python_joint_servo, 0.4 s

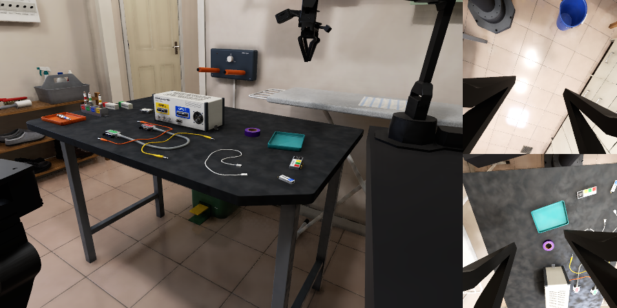R joints 10 -1 87 1 94 8, 408 -405 283, 1 2 -100, -3 100 2, 66. L joints -16 5 100 -3 79 -17, 404 579 173, -8 3 -100, 2 100 3, 66. Camera 239 589 339, 37 -85 -38, -92 -40 2
right.servo_j([0.175, -0.026, 1.511, 0.018, 1.640, 0.143])
right.gripper.move(0.066)
left.servo_j([-0.276, 0.086, 1.749, -0.053, 1.377, -0.289])
left.gripper.move(0.066)

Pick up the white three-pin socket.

right.servo_j([0.197, -0.023, 1.515, 0.015, 1.621, 0.159])
right.gripper.move(0.026)
left.servo_j([-0.259, 0.081, 1.770, -0.043, 1.369, -0.229])
left.gripper.move(0.027)
